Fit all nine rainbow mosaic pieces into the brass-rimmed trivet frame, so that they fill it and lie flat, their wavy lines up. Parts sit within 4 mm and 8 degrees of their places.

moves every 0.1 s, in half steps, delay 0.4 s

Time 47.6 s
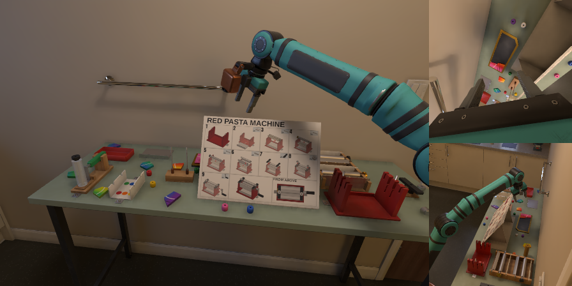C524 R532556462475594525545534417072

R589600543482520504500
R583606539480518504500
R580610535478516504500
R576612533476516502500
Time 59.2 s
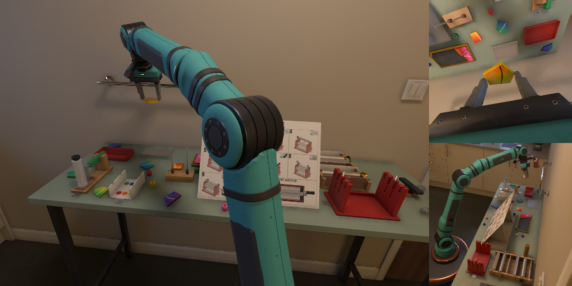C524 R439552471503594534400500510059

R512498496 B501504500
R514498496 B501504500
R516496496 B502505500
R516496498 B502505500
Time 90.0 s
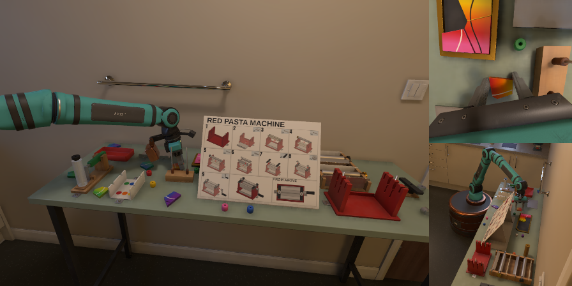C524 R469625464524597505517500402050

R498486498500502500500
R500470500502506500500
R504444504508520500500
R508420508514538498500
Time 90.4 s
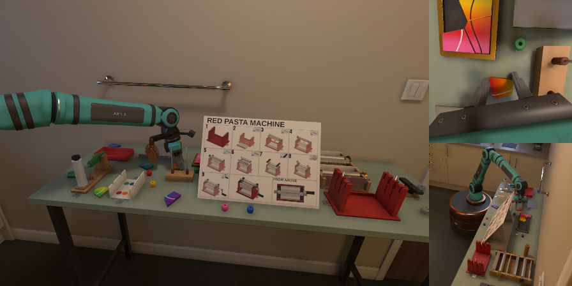C524 R468625464525597504517500402049

R514406512522560500500
R516404516526574500500
R518412518530582502500
R520424520532584502500
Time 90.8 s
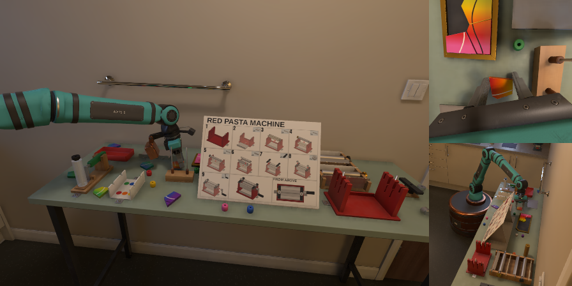C524 R469621465525597505514501401049

R520438518532584502500
R520452516532586504500
R518466514534586506500
R518478514534586506500
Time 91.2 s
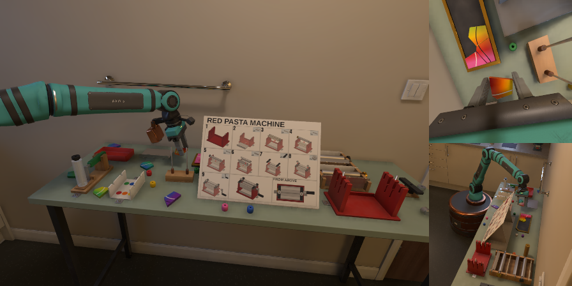C524 R471606467527596508476514404049

R518490512534584508500
R518498512534584508500
R518506510534584510500
R516510510536584510500
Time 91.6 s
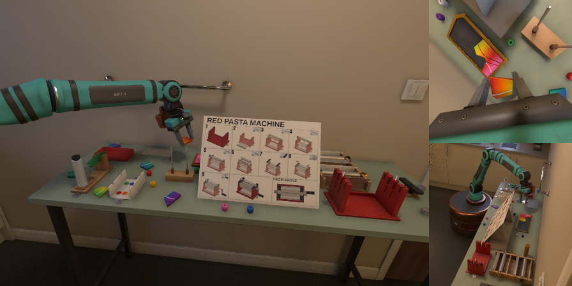C524 R475598471529595511433528431049

R516512508536584512500
R516512510536584514500
R518510508534582516500
R518510510534582516500
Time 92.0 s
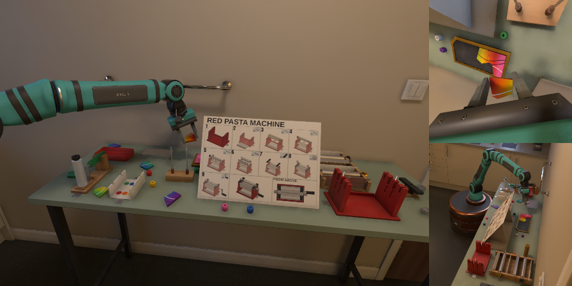C524 R478598473531594515409533477049

R518508510532582518500
R518506512532584520500
R518502512532584522500
R518502510532582522500
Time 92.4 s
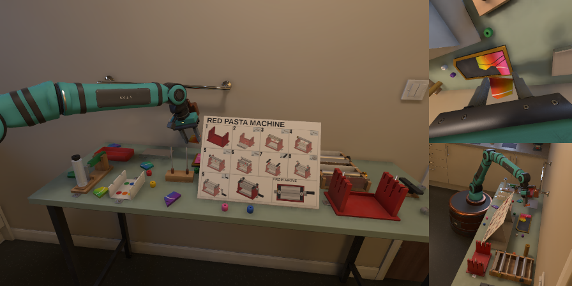C524 R481600475531593519408525529049

R518500512530582522500
R518498512530582524500
R518500514528582526500
R518500514528582528500
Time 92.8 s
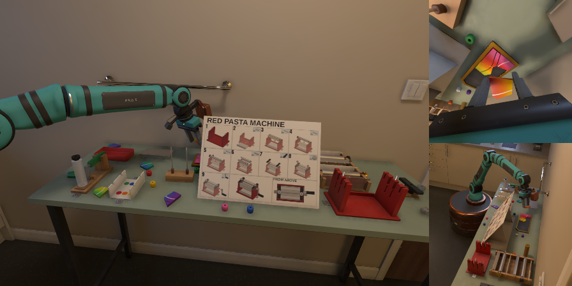C524 R484602477530593521431506572049

R518502514526582530500
R520506514524582532500
R520508514522582534500
R520512516518582536500
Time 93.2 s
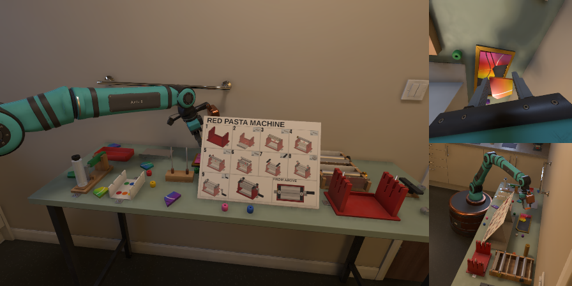C524 R487602480527593523472485595049

R520518516515582538500
R520522518513582540500
R520526518511580542500
R520528518509580542500
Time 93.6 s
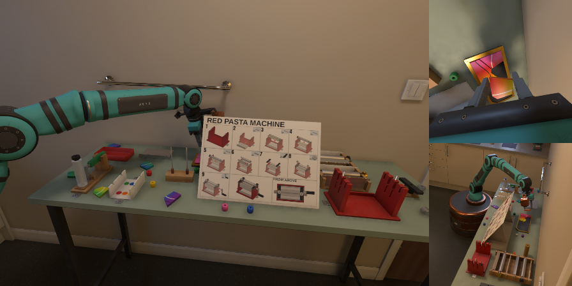C524 R491603482522594525522470593049

R520532518505576542500
R518534516501572540500
R516538514500562534500
R514538510500550528500
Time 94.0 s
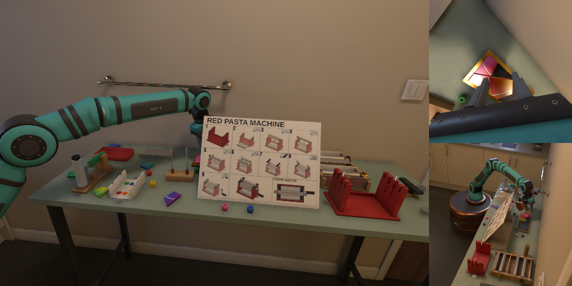C524 R494607486512596525568473569049

R508534506500534520500
R504526502500520512500
R500516500
hold
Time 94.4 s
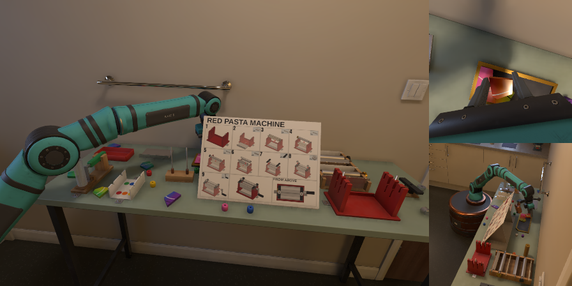C524 R497613489501597524594491533049

hold
hold
hold
hold
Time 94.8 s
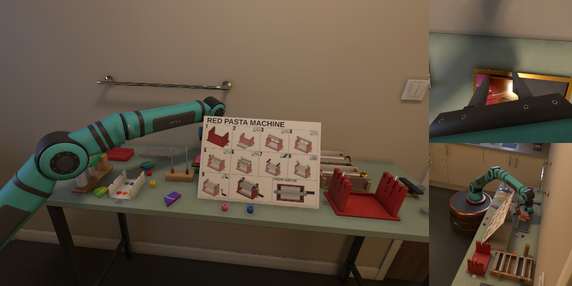C524 R499619490496597524598500518049

R500496498
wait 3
R500500498502502500500
R500504496
R500508496
